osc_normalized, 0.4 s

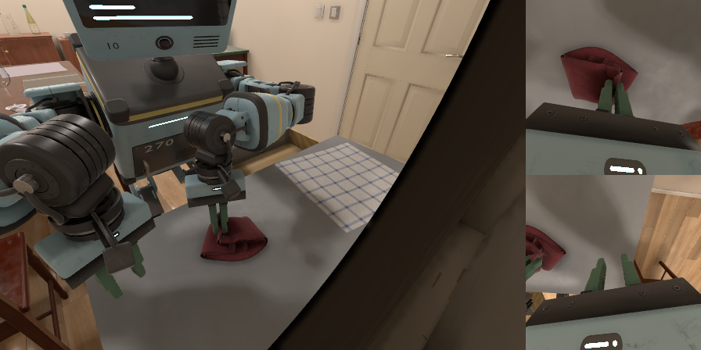R 568 -267 915, 0 -1 -100, 32 -95 1, 28. L 521 -81 856, 15 -9 -99, -41 -91 2, 7. Base. Camera 847 -248 1253, -61 53 -58, 65 76 2

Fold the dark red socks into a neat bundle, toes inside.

[0.010, -0.053, 0.008, -0.002, 0.001, 0.085, 0.49, -0.030, -0.099, -0.057, 0.026, -0.014, -0.036, 0.50, 0.000, 0.000, 0.000]
